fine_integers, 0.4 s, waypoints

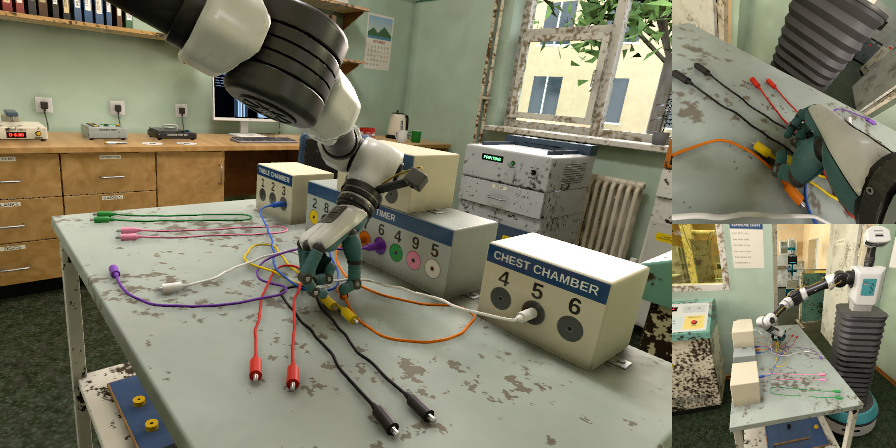R 137 -602 824, -25 -1 -97, -29 96 7, 11, tips 17 29 107, 18 65 108, 6 43 74, -10 40 66, -21 39 60. Base. Camera -431 -381 1109, 90 -34 -27, -33 -94 8
13665,-60189,82398,4312,-28554,-419,1050,1744,2869,10665,1774,6523,10752,639,4315,7415,-991,3996,6564,-2142,3864,5979,0,0,0

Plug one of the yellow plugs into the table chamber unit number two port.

13383,-59957,80570,4202,-28807,-842,1097,1748,2847,10676,1775,6505,10749,638,4321,7430,-997,3994,6564,-2096,3869,5947,21,-10,0
